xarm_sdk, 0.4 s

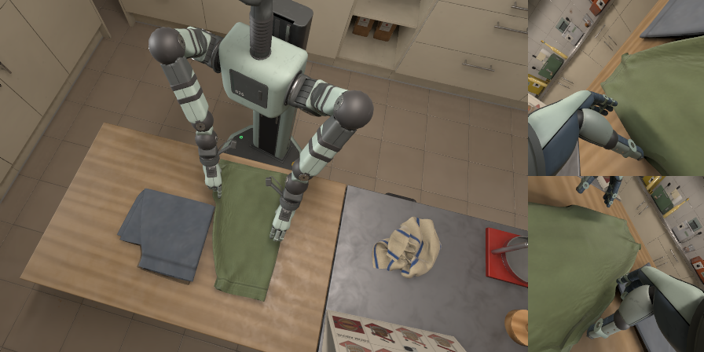R 418 37 71, -6 -3 -100, 82 57 -6, 58, tips 13 -9 103, 13 86 105, 5 37 63, -9 34 55. L 449 292 79, 1 -6 -100, -98 -21 0, 78, tips 12 6 105, 18 -85 105, 3 -85 105, -11 -85 102. Base. Camera 708 350 1142, -34 -16 -93, -48 88 3
right.set_servo_cartesian([417.9, 37.4, 71.4, -176.4, -0.6, 125.1])
right.set_gripper_position(610)
right.move_thumb(13.0, -9.1, 103.3)
right.move_index(12.9, 85.8, 104.9)
right.move_middle(4.9, 36.9, 62.8)
right.move_ring(-8.6, 33.7, 55.2)
left.set_servo_cartesian([448.5, 291.6, 79.4, -180.0, -3.5, -77.8])
left.set_gripper_position(827)
left.move_thumb(12.4, 6.2, 104.5)
left.move_index(18.0, -84.9, 105.5)
left.move_middle(3.2, -84.7, 105.2)
left.move_ring(-10.6, -84.8, 102.4)
base.move(0.0, 0.0, 0.0)

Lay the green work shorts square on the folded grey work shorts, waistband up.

right.set_servo_cartesian([464.0, 85.9, 72.4, -179.1, -1.9, 110.5])
right.move_thumb(13.1, -9.2, 103.3)
right.move_index(12.9, 87.1, 104.1)
right.move_ring(-8.6, 33.7, 55.1)
left.set_servo_cartesian([436.1, 293.1, 70.2, -180.0, -4.3, -75.3])
left.set_gripper_position(824)
left.move_thumb(12.4, 5.2, 104.6)
left.move_index(17.9, -84.9, 105.5)
left.move_middle(3.2, -85.0, 105.2)
left.move_ring(-10.5, -84.6, 102.2)
